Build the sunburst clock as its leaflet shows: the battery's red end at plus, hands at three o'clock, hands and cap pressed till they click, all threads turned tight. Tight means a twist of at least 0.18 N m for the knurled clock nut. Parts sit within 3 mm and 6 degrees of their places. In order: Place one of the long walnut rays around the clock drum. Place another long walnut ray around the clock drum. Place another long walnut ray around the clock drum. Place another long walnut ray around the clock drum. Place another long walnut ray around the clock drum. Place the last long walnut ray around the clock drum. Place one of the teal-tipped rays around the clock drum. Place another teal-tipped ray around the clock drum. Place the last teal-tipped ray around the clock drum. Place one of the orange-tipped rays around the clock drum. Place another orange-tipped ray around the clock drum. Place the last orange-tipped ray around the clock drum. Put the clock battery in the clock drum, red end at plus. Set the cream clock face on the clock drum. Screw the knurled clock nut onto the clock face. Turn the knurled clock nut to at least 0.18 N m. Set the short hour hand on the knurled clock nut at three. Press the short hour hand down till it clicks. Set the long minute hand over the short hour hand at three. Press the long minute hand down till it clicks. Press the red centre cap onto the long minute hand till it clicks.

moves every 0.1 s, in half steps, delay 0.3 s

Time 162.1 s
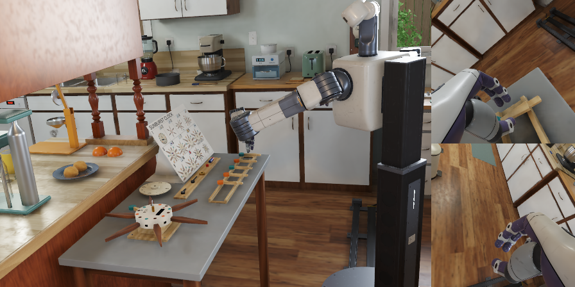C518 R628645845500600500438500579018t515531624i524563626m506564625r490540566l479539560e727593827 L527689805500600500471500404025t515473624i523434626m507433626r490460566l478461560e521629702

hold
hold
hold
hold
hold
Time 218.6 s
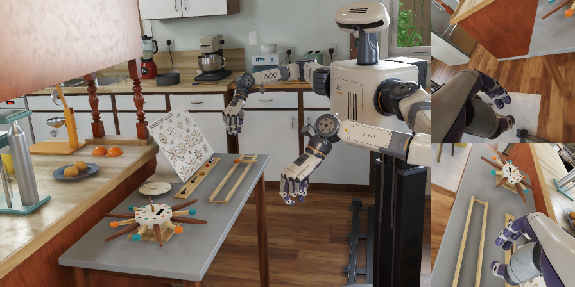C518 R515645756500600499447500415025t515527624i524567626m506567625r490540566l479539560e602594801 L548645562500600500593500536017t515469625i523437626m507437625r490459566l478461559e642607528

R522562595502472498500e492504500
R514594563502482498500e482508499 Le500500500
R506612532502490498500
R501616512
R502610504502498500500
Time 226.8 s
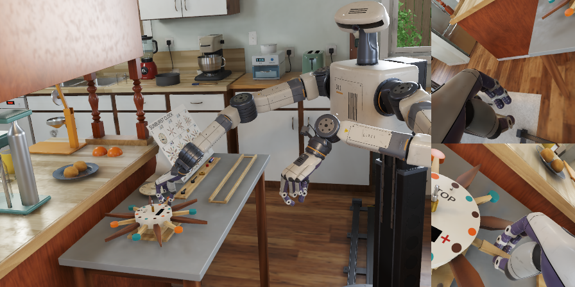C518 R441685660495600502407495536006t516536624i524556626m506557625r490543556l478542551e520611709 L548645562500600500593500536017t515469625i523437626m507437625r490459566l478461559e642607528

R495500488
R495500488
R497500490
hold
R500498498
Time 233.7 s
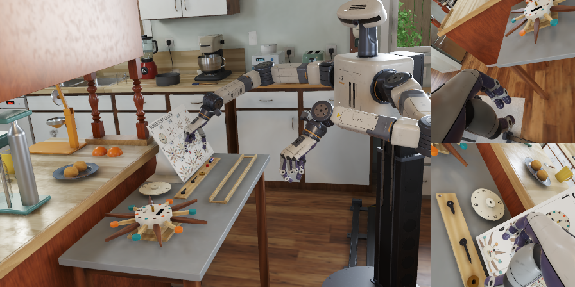C518 R467662758498600500414498449042t515506625i515582625m506544574r490540565l479539559e555596812 L553645604500600500595500531017t515469625i523437626m507437625r490459566l478461559e645606564

R537500612502440498500
R537508618502438498500
R535528612500440498500
R532554596500448498500
R522584565502464498500
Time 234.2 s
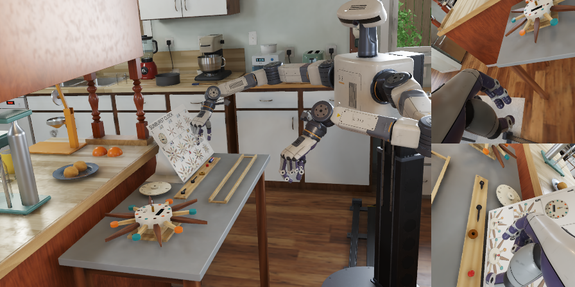C518 R476663787499600500450500414041t515508625i515585625m506544575r490540566l478539560e564598821 L553645604500600500595500531017t515469625i523437626m507437625r490459566l478461559e645606564

R512596535502480500500
R505584514502490500500e476532473
R500554504
R500524500
hold
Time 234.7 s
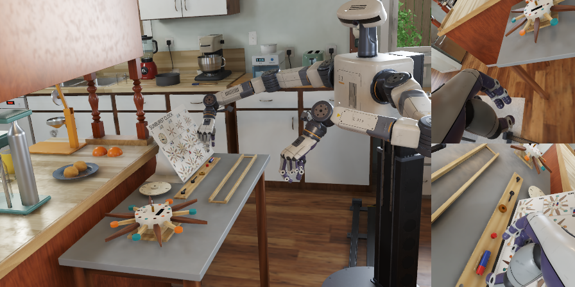C518 R480682799500600500471500404041t515508625i515585625m506544575r490540566l478539560e560607815 L553645604500600500595500531017t515469625i523437626m507437625r490459566l478461559e645606564

hold
R498514502
R496528504
R496536502500498498500
R498534504
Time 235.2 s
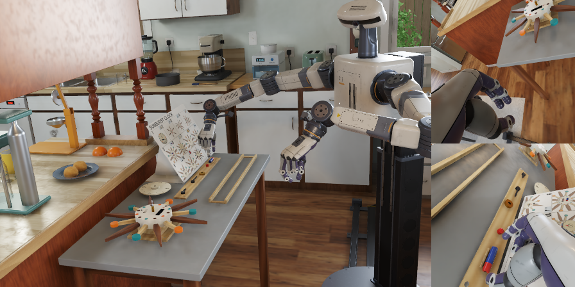C518 R480685799500600500471500404041t515508625i515585625m506544575r490540566l478539560e559609814 L553645604500600500595500531017t515469625i523437626m507437625r490459566l478461559e645607564

R498528502
R500520502
hold
R500504500
hold
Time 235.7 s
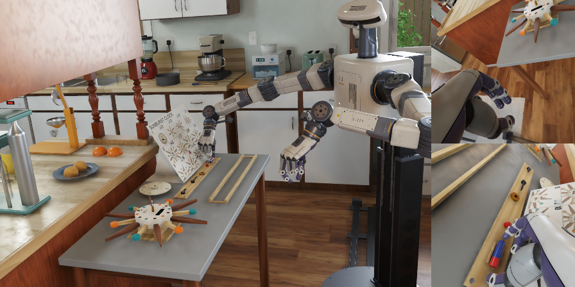C518 R480693800501600500472500404041t515508625i515585625m506544575r490540566l478539560e555614809 L553645604500600500595500531017t515469625i523437626m507437625r490459566l478461559e645607564

hold
Rt500503500i500495500
hold
Rt500503500
R500502500t500503500i500495500
Rt500503500i500495500
Rt500503500i500495500
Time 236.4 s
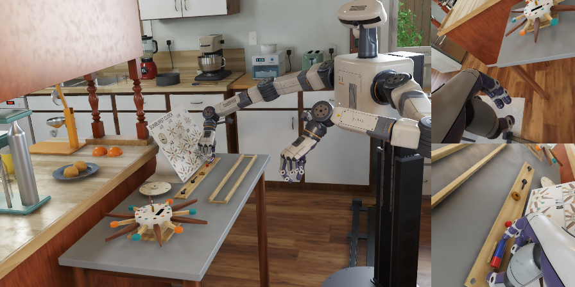C518 R480693800501600500472500404037t515511625i515582625m506544575r490540566l478539560e555614809 L553645604500600500595500531017t515469625i523437626m507437625r490459566l478461559e645607564

R500502500500500500500t500503500i500495500
Rt500504500i500495500
Rt500504500i500495500
R500502502t500501500i500498500
Rt501505499i501494499m500500499r500500499l501500499
Rt501509498i502489498m500500497r500500497l501500497
Rt501511498i502487498
Rm500500497r500500497l501500497
Rt501512499i501488498m500500497r500500497l501500497
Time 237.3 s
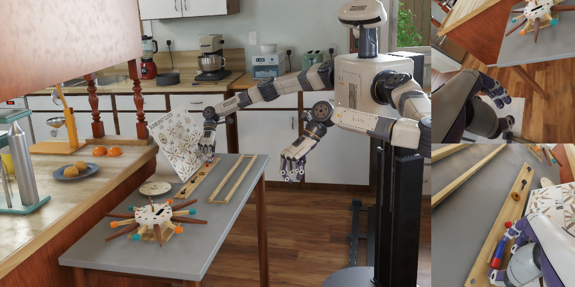C518 R480693800500600500472500404030t515515624i515577625m506544574r490540566l479539560e555614809 L553645604500600500595500531017t515469625i523437626m507437625r490459566l478461559e645607564

Rm500500497r500500497
Rm500500497r500500497l500500498
Rm500500497r500500497l500500498
R500492500
R500478500m500500497r500501497l500501498
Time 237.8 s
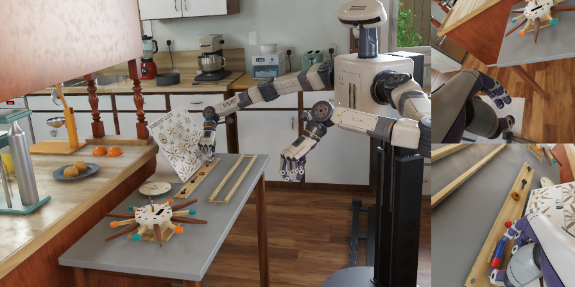C518 R480693800500600500472500404029t515516624i515576625m506544569r490540561l479539555e555614809 L553645604500600500595500531017t515469625i523437626m507437625r490459566l478461559e645607564

R500458500
R500442502m500500497l500501498
R500422496
R500400492m500501498r499501499l500501499e522448533
R494392472e514448525
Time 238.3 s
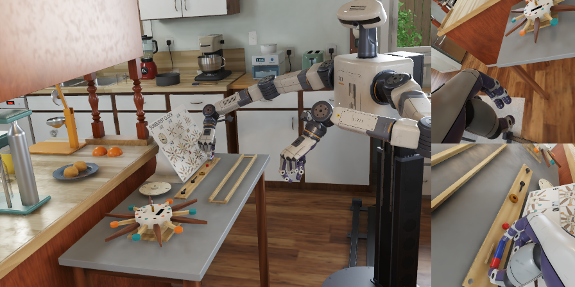C518 R480688800500600500472500404029t515516624i515576625m506544565r491540557l479540552e558610813 L553645604500600500595500531017t515469625i523437626m507437625r490459566l478461559e645607564

R489406445498500500500e505460512
R485434413r500502499
R479464391
R476486377498500500500
R474496371
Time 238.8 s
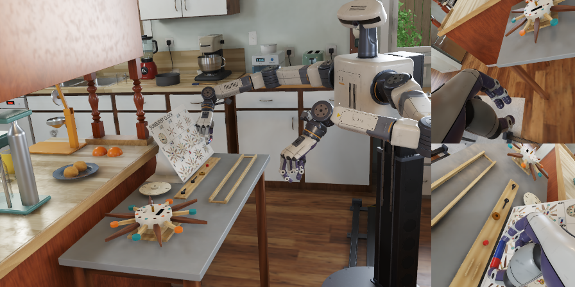C518 R478663789500600500472500404029t515516624i515576625m506545563r490542556l478541551e560599817 L553645604500600500595500531017t515469625i523437626m507437625r490459566l478461559e645607564

R476500371e459504456
R476500371498500500500e457498451
R478500375
R476500371
R476500375498500502500
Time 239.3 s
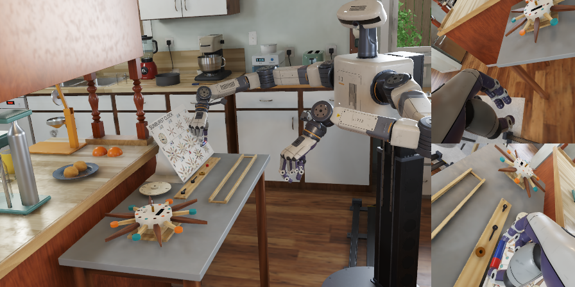C518 R473661760500600499472499404029t515516624i515576625m506545563r490543556l478541551e551600808 L553645604500600500595500531017t515469625i523437626m507437625r490459566l478461559e645607564

R478500377
R482500397e464496434
R485498425e477498449
R491498456498500500500e484500467
hold
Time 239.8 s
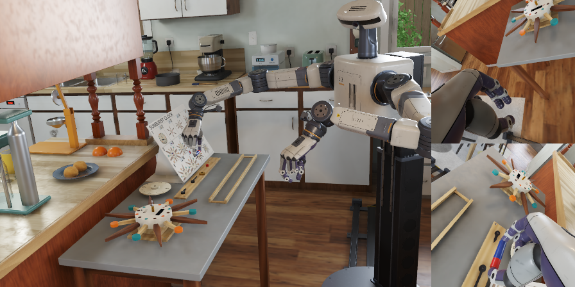C518 R467661728500600498472498404029t515516624i515576625m506545563r490543556l478541551e540601791 L553645604500600500595500531017t515469625i523437626m507437625r490459566l478461559e645607564

hold
hold
R500500500
B501501500
B503504500
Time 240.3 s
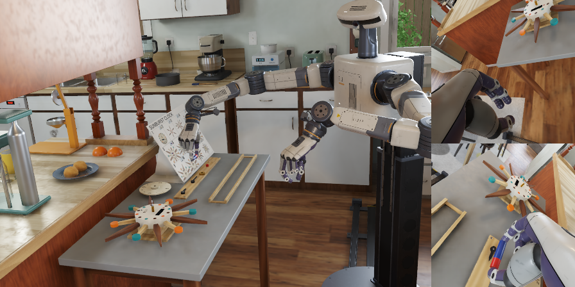C518 R466661720500600497472497404029t515516624i515576625m506545563r490543556l478541551e539601786 L553645604500600500595500531017t515469625i523437626m507437625r490459566l478461559e645607564

B508512500
B514521500
B521529500
B526536501
R498502496502500500500 B530544501
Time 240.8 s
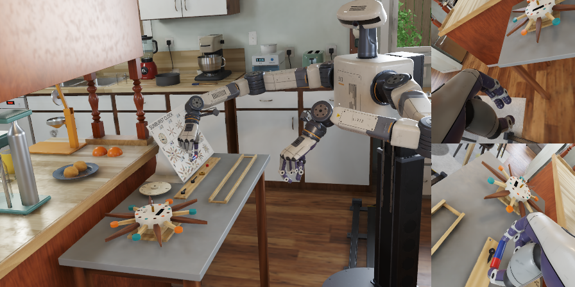C518 R464661716500600496472497404029t515516624i515576625m506545563r490543556l478541551e537601781 L552645599500600499595500531017t515469625i523437626m507437625r490459566l478461559e643607558

B533548500
B537553500
B539555501
B540556501
B540558500
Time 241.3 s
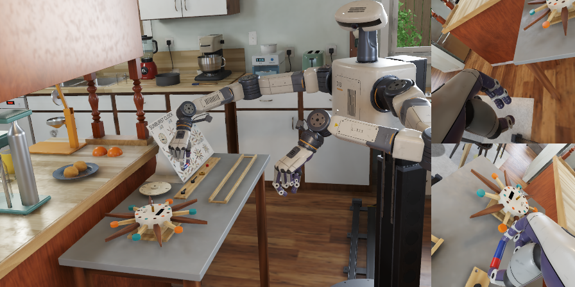C518 R456661688500600497472497404029t515516624i515576625m506545563r490543556l478541551e529601754 L543645571500600499595500531017t515469625i523437626m507437625r490459566l478461559e635607531

R500500498 B539556500
B538553501
B534549501
B531545501
B527538500
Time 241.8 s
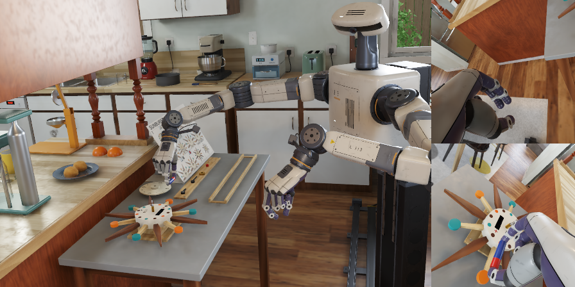C518 R444661649500600498472498404029t515516624i515576625m506545563r490543556l478541551e518601719 L532645533500600500595500531017t515469625i523437626m507437625r490459566l478461559e625607497

B522531500
B517524500
B511515500
hold
hold
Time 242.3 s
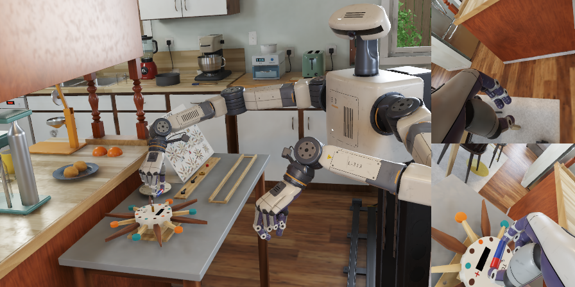C518 R438661628500600498472498404029t515516624i515576625m506545563r490543556l478541551e511601696 L526645512500600500595500531017t515469625i523437626m507437625r490459566l478461559e618607474

hold
hold
hold
hold
R500510502 B500500500
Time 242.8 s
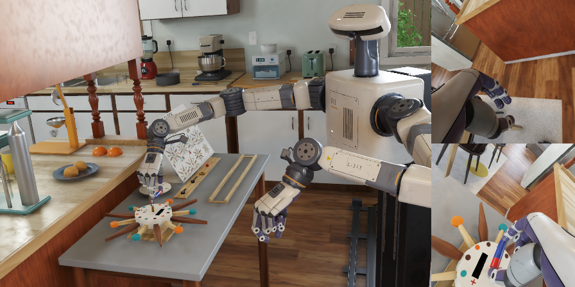C518 R438661629500600497472497404029t515516624i515576625m506545563r490543556l478541551e510601695 L526645513500600499595500531017t515469625i523437626m507437625r490459566l478461559e618607473

R500524508
R498542508
R498554504
R500550500
R500538500
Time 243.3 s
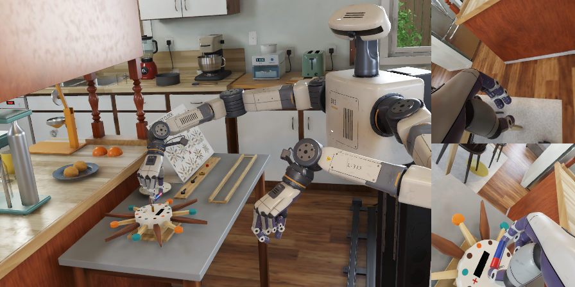C518 R438666629500600497472497404029t515516624i515576625m506545563r490543556l478541551e511603694 L526645512500600500595500531017t515469625i523437626m507437625r490459566l478461559e618607473

R500518500
hold
hold
hold
R500500500
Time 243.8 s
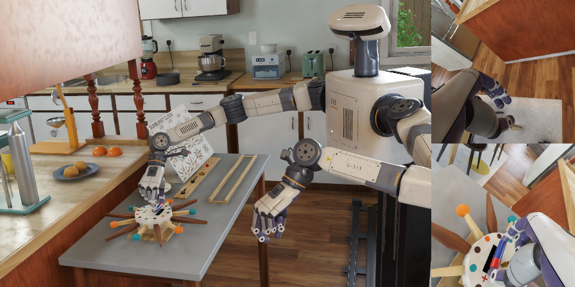C518 R438674629500600497472497404029t515516624i515576625m506545563r490543556l478541551e511608693 L526645512500600500595500531017t515469625i523437626m507437625r490459566l478461559e618607473

R500502502502502500500
R500504504504502502500
hold
R500502500502500500500
R500504500
R500508500
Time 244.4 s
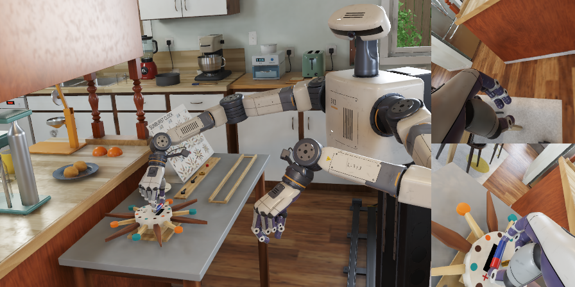C518 R438674630499600499472499404029t515516624i515576625m506545563r490543556l478541551e511607693 L526645512500600500595500531017t515469625i523437626m507437625r490459566l478461559e618607473

R500510500
R500508500
R502508500
R502508500
R500508500
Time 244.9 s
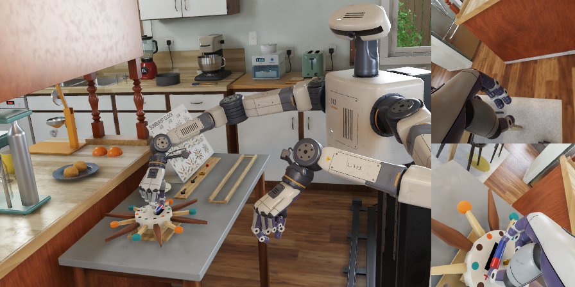C518 R438676630499600500472500404029t515516624i515576625m506545563r490543556l478541551e511608692 L526645512500600500595500531017t515469625i523437626m507437625r490459566l478461559e618607473

R498506500
R500500500
hold
hold
hold
hold
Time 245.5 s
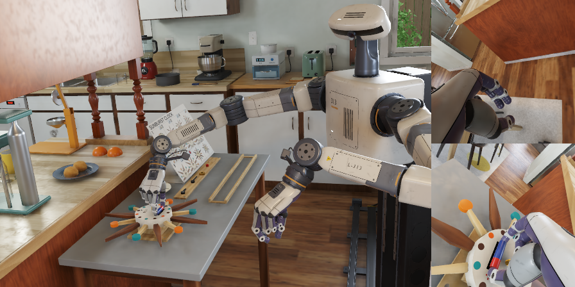C518 R438677630500600500472500404030t516516624i515576625m506545563r490543556l478541551e511609692 L526645512500600500595500531017t515469625i523437626m507437625r490459566l478461559e618607473

hold
Rt500509499i500491499
Rt500504500i500496500
Rt500499500i500501500
Rt500497500i501503500
Rt500495500i500505500
Rt500495500i500505500m500499505r500499502l501498502
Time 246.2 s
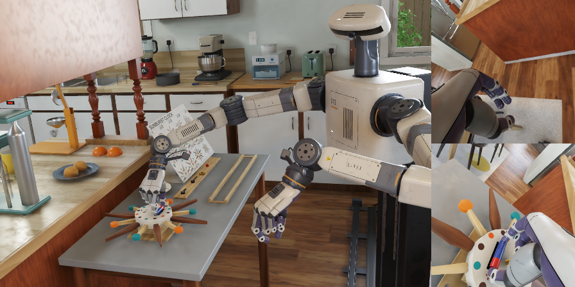C518 R438677630499600500472500404030t516516625i515577625m506545563r490543556l478541551e511609692 L526645512500600500595500531017t515469625i523437626m507437625r490459566l478461559e618607473

Rm500500506r500498506l500498505
Rt500499500m500500506r500499505l501498505
R500498500m500500506r500499503l500499503
R500486500m500499505r500498503l500500502
R500470500m500499504r500498503l500500502
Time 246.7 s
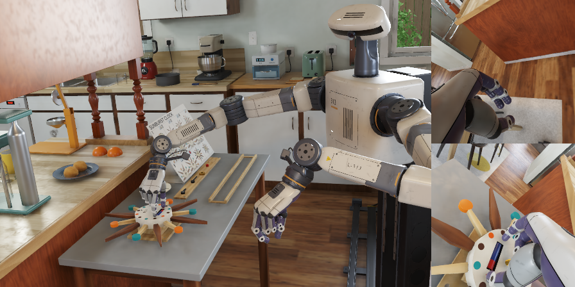C518 R438677630499600500472500404039t516510625i515583625m506544568r490541559l478539554e511609692 L526645512500600500595500531017t515469625i523437626m507437625r490459566l478461559e618607473

R500448500m500500502r500499503
R500434500r500500502l501500502
R500436500
R500454500r500501501
R500476500r500501501l500500501
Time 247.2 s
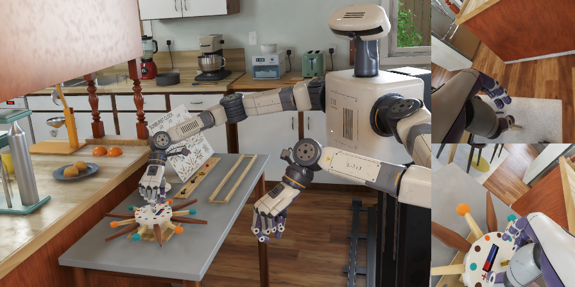C518 R438669630499600500472499404038t516510625i515583625m506543574r490539564l478539558e511604695 L526645512500600500595500531017t515469625i523437626m507437625r490459566l478461559e618607473

hold
R500500500
hold
hold
Rt499500500i500501500
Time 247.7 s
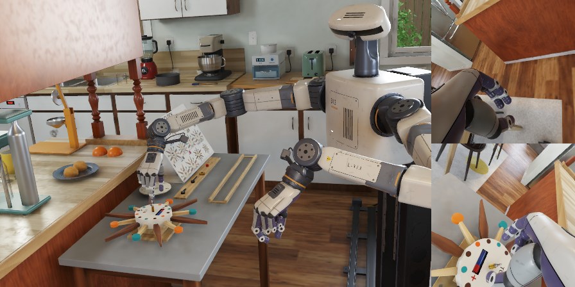C518 R438661630499600500472500404038t515510625i515583625m506544574r490540566l479539560e511602696 L526645512500600500595500531017t515469625i523437626m507437625r490459566l478461559e618607473

Rt500496501i500506501
Rt500488501i500514501
Rt500481499i500518499
Rt500482497i500516497
hold
Rt500495499
Rt500498500
hold
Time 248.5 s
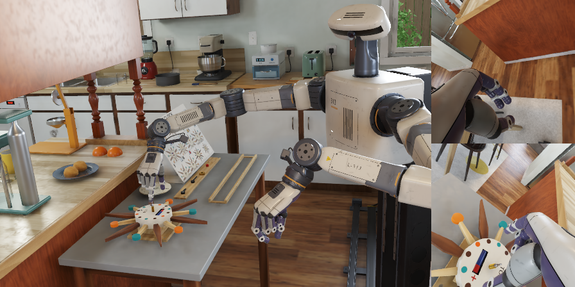C518 R438661630499600500472500404067t515491624i515603624m506544574r490540566l479539560e511602696 L526645512500600500595500531017t515469625i523437626m507437625r490459566l478461559e618607473

hold
R497500520500510500500t500512501i500483500
R493500545500522500500i500482498e516488535
R487500577500538500500t500514501i500484494e525482555
R484498599498548500500i501486484e532482564
